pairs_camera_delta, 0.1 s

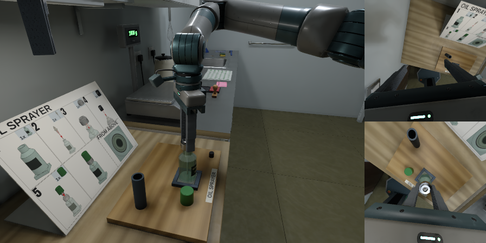R 16 62 614, 1 90 44, -28 -42 86, 38. L -160 -64 198, 0 90 44, -16 -43 89, 128. Camera 481, 0 -90 -44

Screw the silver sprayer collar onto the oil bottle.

R: position x=+1 y=-3 z=-3 grip=-10 | L: position x=+1 y=-1 z=+0 rotation rx=+0.1 ry=-0.1 rz=+0.1
